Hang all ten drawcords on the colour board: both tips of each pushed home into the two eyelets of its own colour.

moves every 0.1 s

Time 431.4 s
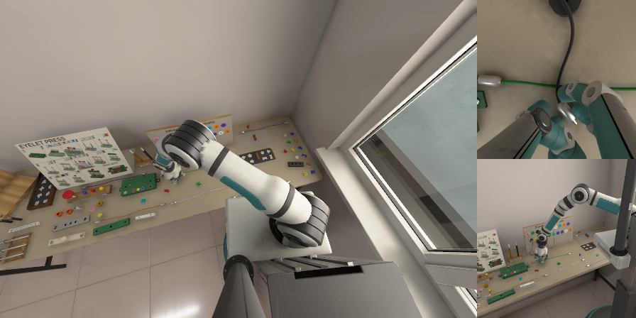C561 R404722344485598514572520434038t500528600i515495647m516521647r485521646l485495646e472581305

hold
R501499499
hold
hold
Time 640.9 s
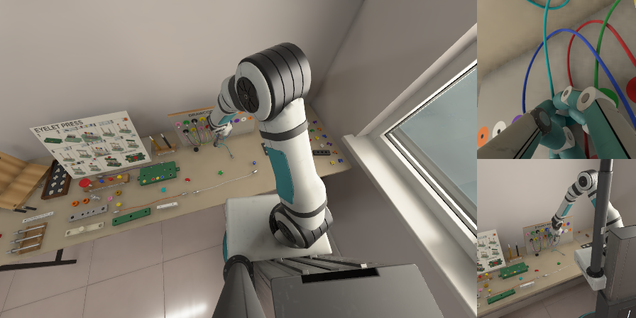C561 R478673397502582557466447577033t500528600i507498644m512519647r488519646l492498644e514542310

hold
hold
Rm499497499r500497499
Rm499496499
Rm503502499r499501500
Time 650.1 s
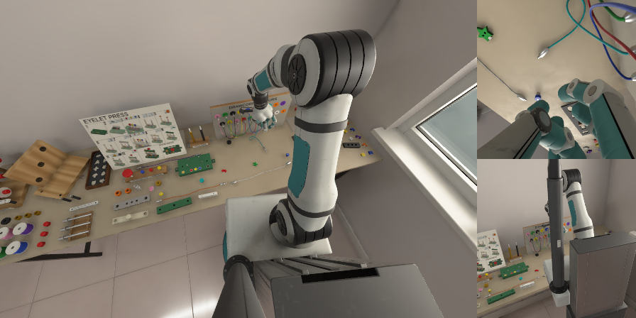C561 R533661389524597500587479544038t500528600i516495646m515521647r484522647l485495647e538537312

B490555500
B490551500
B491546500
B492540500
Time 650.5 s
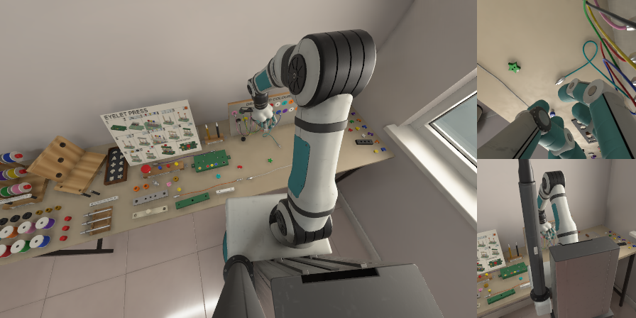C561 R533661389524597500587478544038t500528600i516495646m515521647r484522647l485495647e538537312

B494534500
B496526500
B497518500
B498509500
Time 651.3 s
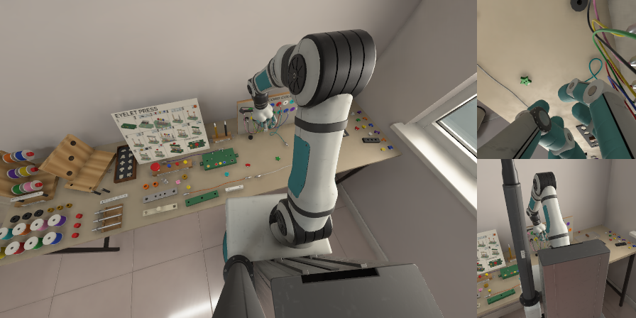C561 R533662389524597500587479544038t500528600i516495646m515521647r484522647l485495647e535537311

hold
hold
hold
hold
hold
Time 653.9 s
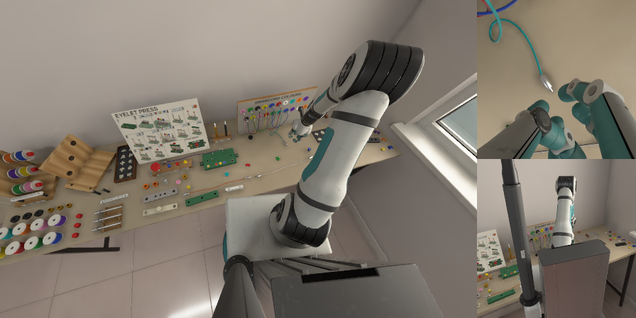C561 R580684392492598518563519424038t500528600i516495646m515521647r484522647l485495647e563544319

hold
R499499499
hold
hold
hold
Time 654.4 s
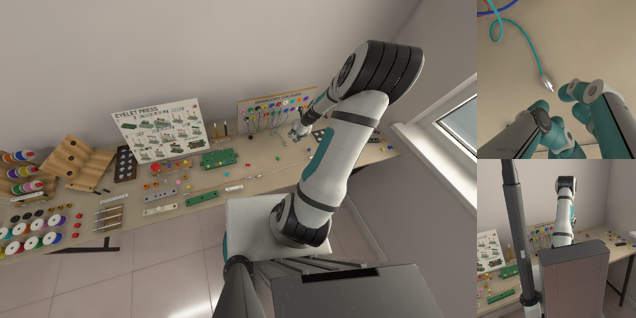C561 R579684392492598518563519424038t500528600i516495646m515521647r484522647l485495647e563544319

hold
R494507501499502501500
R487517504499504502500
R484523505499504503500
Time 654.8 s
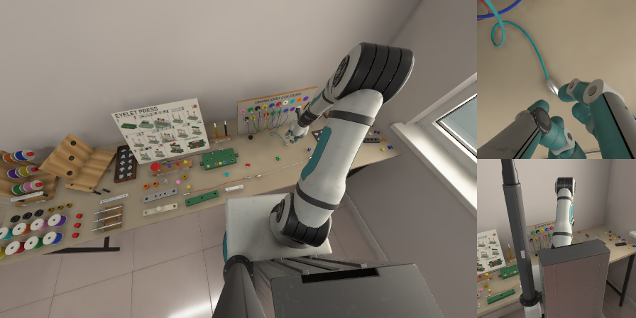C561 R576689394491598517559519422038t500528600i516495646m515521647r484522647l485495647e562547322

R485524505498504503500
R489525504
R493524504500502501500
R496518502
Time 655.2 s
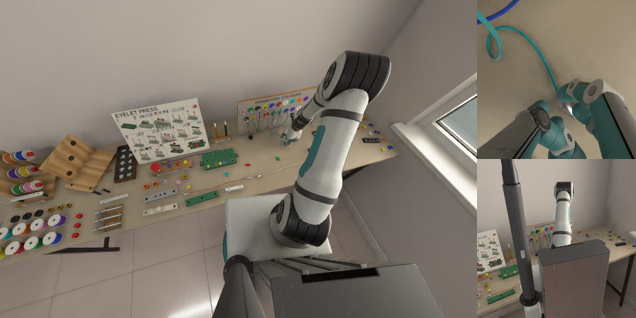C561 R571700396489598515556519419038t500528600i516495646m515521647r484522647l485495647e562554330

R498511501
R500505500
hold
hold
R500499499
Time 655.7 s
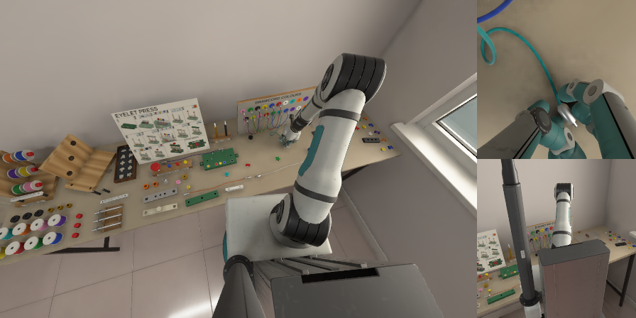C561 R571702396489598516556519419038t500528600i516495646m515521647r484522647l485495647e563556332

Rm494492500r506492500
hold
hold
Rm495494499r505494499
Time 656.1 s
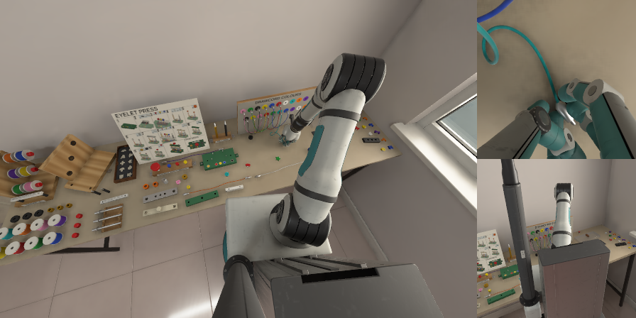C561 R571702396489598516556519419028t500528600i516495646m512515648r487515647l485495647e563556332

Rm493493498r508493498
Rm492493497r510493497
Rm490495496r512494496
Rm489498494r512497494
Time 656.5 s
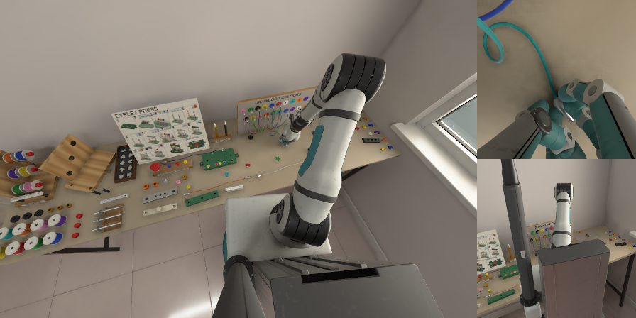C561 R571702396489598516556519419022t500528600i516495646m511510647r490510648l485495647e563556332

Rm488504496r512502495
hold
hold
hold
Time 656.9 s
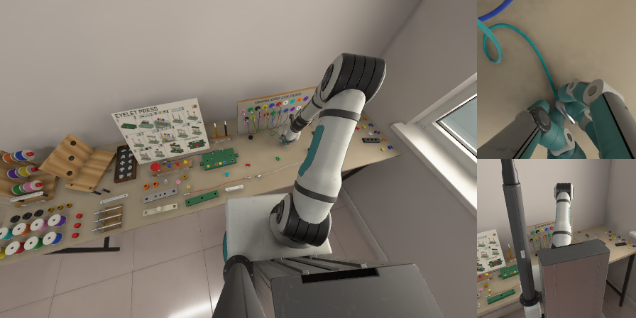C561 R571702396489598516556519419026t500528600i516495646m511514647r490513647l485495647e563556332

hold
R501489496
R503477493
R505465492500497500500
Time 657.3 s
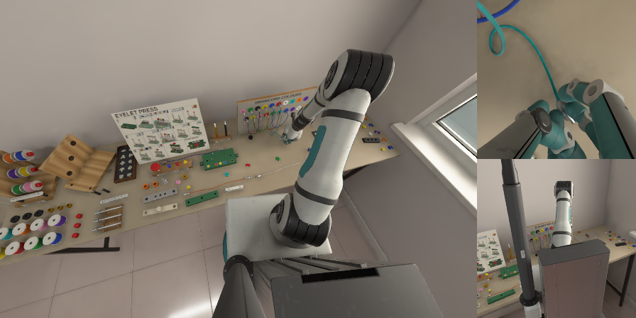C561 R572696394489598516556519420026t500528600i516495646m511514647r490513647l485495647e562552329

R505457492499493500500
R503456497498485500500
R502460502497476499500
R501466507496471499500
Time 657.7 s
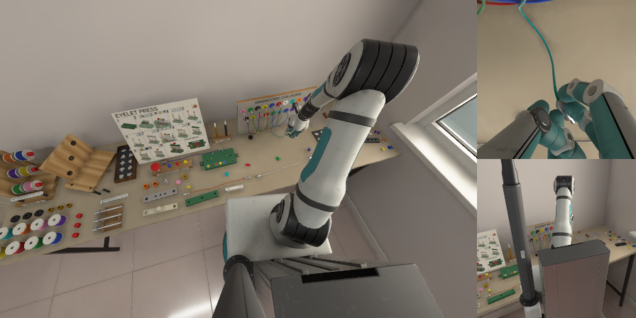C561 R573678394486599510576517438026t500528600i516495646m511514647r490513647l485495647e560544320

R500469509496470499500
R500470508496470498500
R500470507497470498500
R500470507497470497500
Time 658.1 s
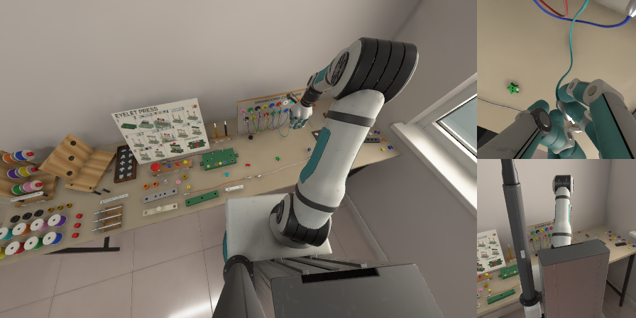C561 R573665397488599498597512478026t500528600i516495646m511514647r490513647l485495647e559543319

R501470508497470497500
R501470508498470497500
R502471507498470497500
R502473507499470496500
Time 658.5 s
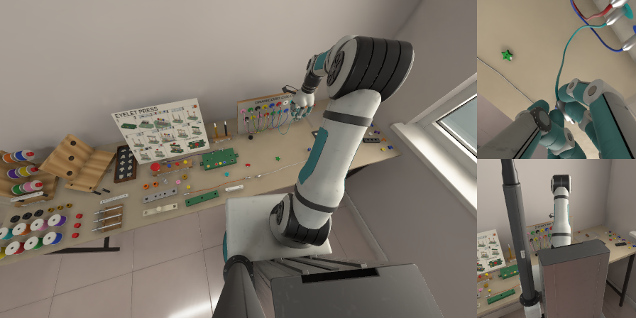C561 R574652401496599491597506523026t500528600i516495646m511514647r490513647l485495647e556542319

R503474507500469496500
R503476507500469497500
R504478508501469497500
R504481509502469497500
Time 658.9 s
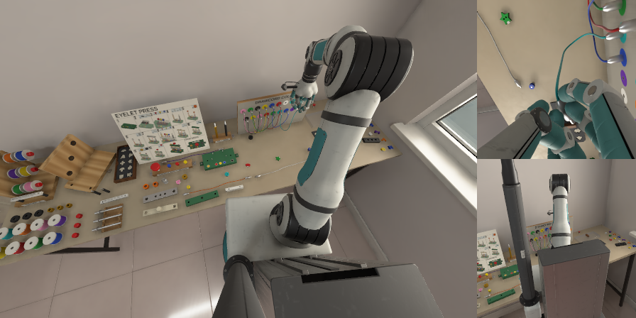C561 R575642405505600492576501565026t500528600i516495646m511514647r490513647l485495647e554541317

R504483509502469498500
R505486510502469499500
R506489511503469499500
R506493513503469500500
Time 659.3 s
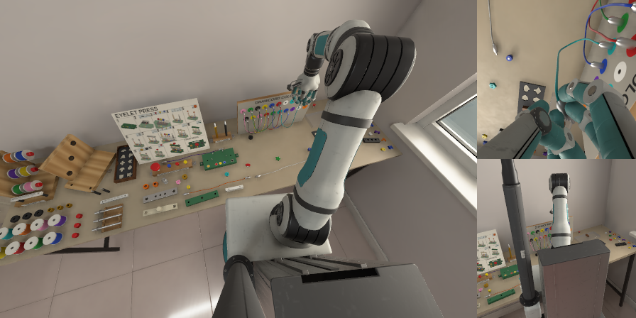C561 R577637410509600500537497593026t500528600i516495646m511514647r490513647l485495647e554540316

R506495513503469501500
R506495513503470502500
R505494514504471502500
R503494513503474503500
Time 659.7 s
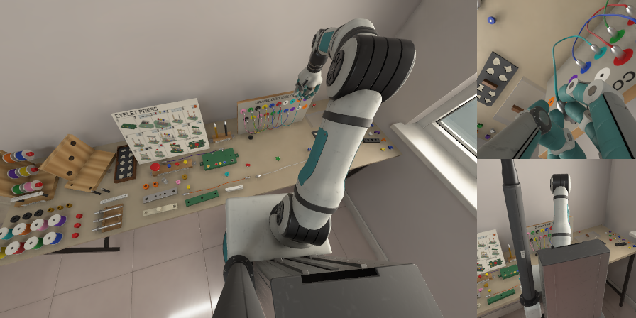C561 R579635417504600507494493600026t500528600i516495646m511514647r490513647l485495647e555541317

R502493511503479503500
R500493508502484503500
R498493506502489503500
R499496503501495502500
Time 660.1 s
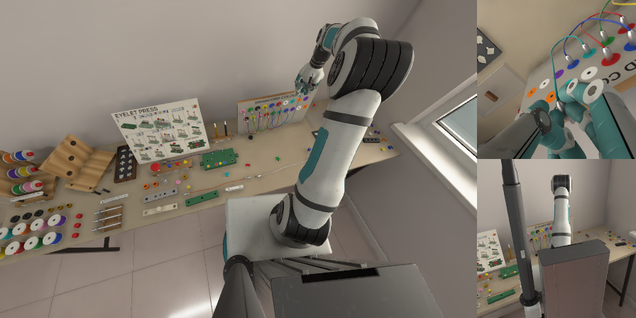C561 R579632421498599510473490596026t500528600i516495646m511514647r490513647l485495647e557543319

R500498500
R500499498500500501500
hold
hold
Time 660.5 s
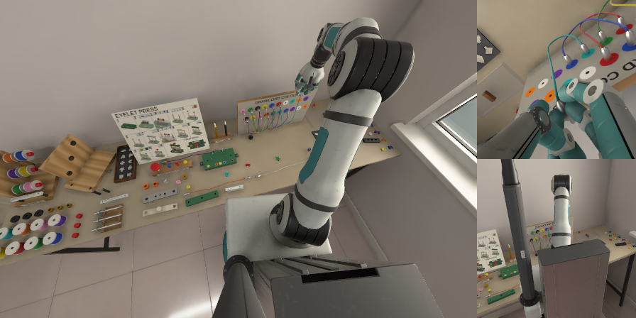C561 R579632421497599510473490596026t500528600i516495646m511514647r490513647l485495647e557543319

hold
hold
hold
hold
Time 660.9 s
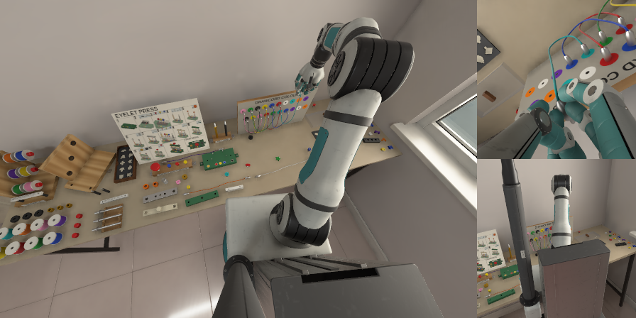C561 R579632421497599510473490596026t500528600i516495646m511514647r490513647l485495647e557543319

R498501509498500499500
R495503518496500498500
R494508521496500498500
R495510518497500499500
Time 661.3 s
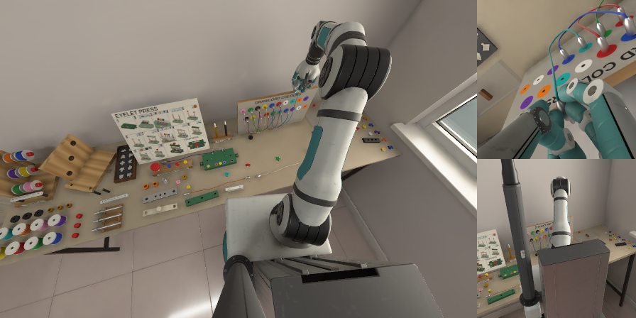C561 R577635428499600505473495596026t500528600i516495646m511514647r490513647l485495647e557549326

R497510510498500500500
R499508503
R500504499
hold
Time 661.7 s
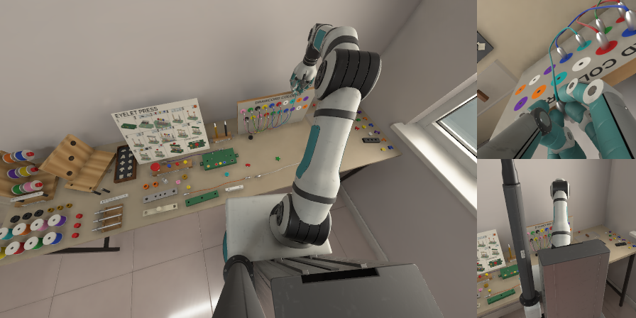C561 R576638430499600504473496596026t500528600i516495646m511514647r490513647l485495647e557553330

hold
R501501499
hold
hold
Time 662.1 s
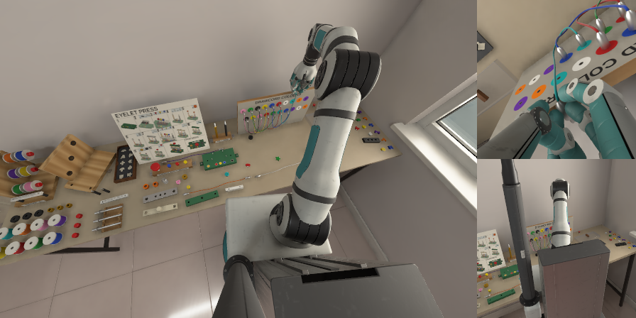C561 R576638430499600504473496596026t500528600i516495646m511514647r490513647l485495647e557553330

hold
Rm506509500r494508500
Rm506508500
Rm506508499r494508499
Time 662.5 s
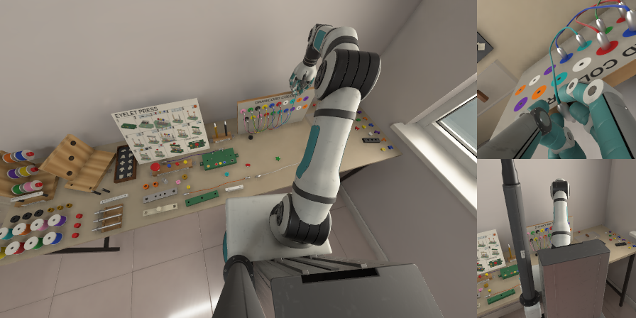C561 R576638430499600504473496596035t500528600i516495646m515520647r486519646l485495647e557553330

Rm504505500r494507500
Rm501501500r498502500
Rm499499501r500500501
hold
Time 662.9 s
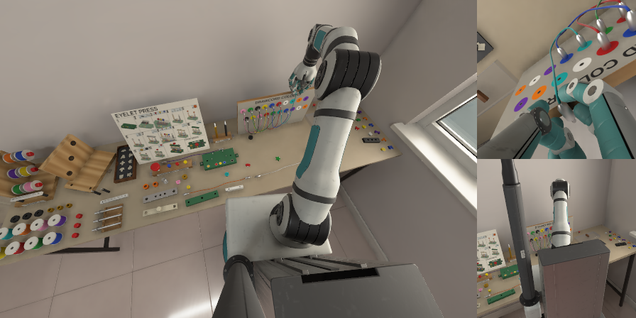C561 R576638430499600503473496596040t500528600i516495646m516523647r483522647l485495647e557553330

hold
Rr501499500
hold
hold
hold
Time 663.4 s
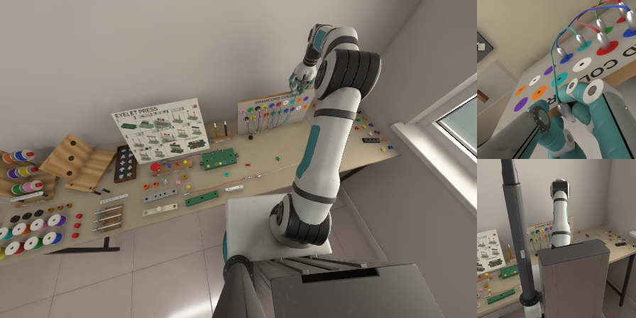C561 R576638430499600503473496596038t500528600i516495646m516522647r484521647l485495647e557553330

R500500499503500500500
R500501498506501501500
R500501497508502502500
R500501497510503503500
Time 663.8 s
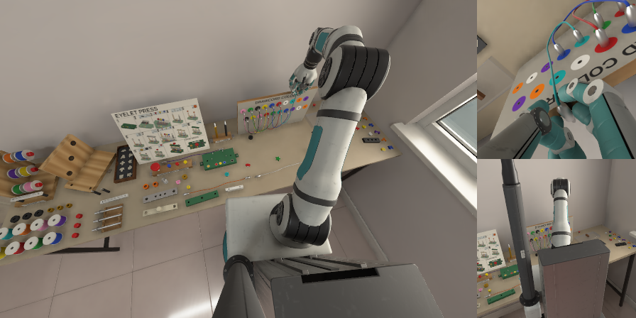C561 R576639430497599513475487596038t500528600i516495646m516522647r484521647l485495647e557549327

R500501498510503503500
R500501498510502502500
R500501499509502502500
R500501499508502502500
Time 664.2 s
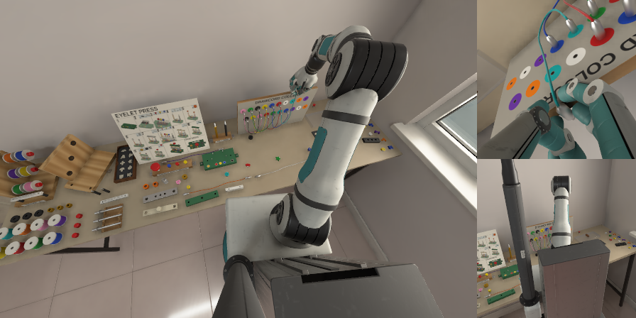C561 R576640430494596527479473594038t500528600i516495646m516522647r484521647l485495647e557544321

hold
hold
hold
hold
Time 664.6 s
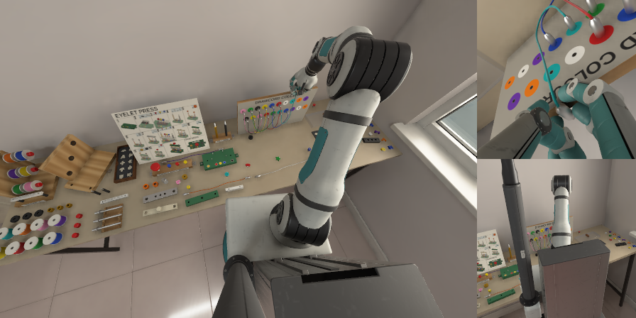C561 R576640430494595529480470593038t500528600i516495646m516522647r484521647l485495647e557543320

R500499498i486504495m496495500r504495500l515505493
hold
Ri486504494m495493499l515505493
Ri489503494m495491497l513504492
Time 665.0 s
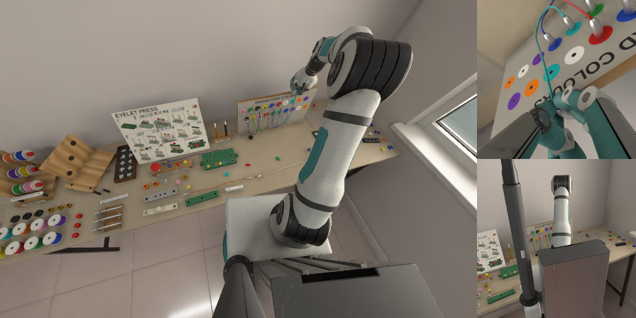C561 R576640430494595529480470593032t500528600i508498644m513518648r487517647l493498644e557543319

Rm494489496r502498499l516504490
Ri483504489m494489495r504497498
Ri481503487m494492494r505496497
Ri481502486m494495494r506496496
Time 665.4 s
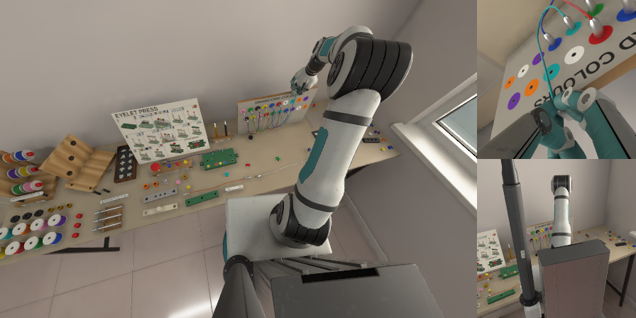C561 R576640430494595529480470593027t500528600i507499644m512512646r487516647l493499644e557543319

Rm494500496r506496497
Rm494504497r506497497
hold
hold
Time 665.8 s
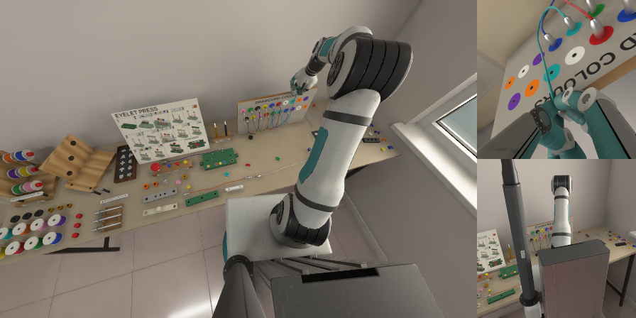C561 R576640430494595529480470593028t500528600i508500644m511515643r488516646l493500644e557543319

hold
R501494496501500500500
R503489491503499500500
R506489481506498501500
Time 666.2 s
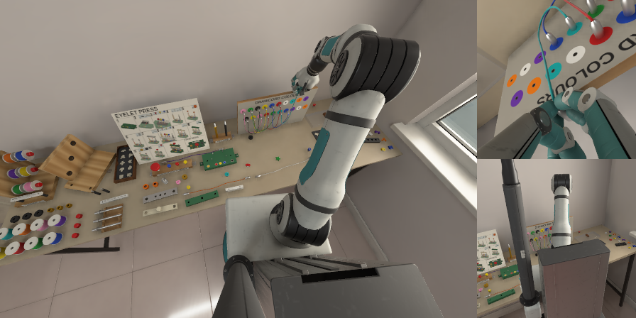C561 R577637428493595532479467592028t500528600i508500644m511515643r488516646l493500644e557541317

R509496471508497502500
R510506468509496503500
R508517472508496503500
R505528485505498501500
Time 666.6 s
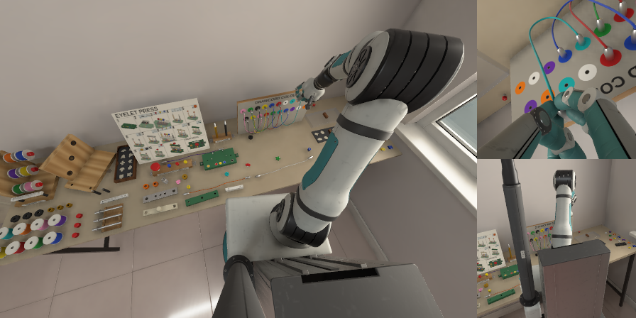C561 R580642416488590543476456586029t500528600i508500644m511515643r488516646l493500644e558535307

R501535498502499500500
R499534503
R499529504
R498518506
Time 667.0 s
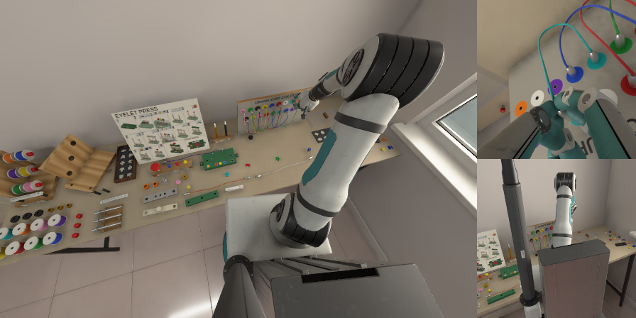C561 R580656418488589543475455586028t500528600i508500644m511515643r488516646l493500644e560539312

R497508508
R498502506
hold
hold
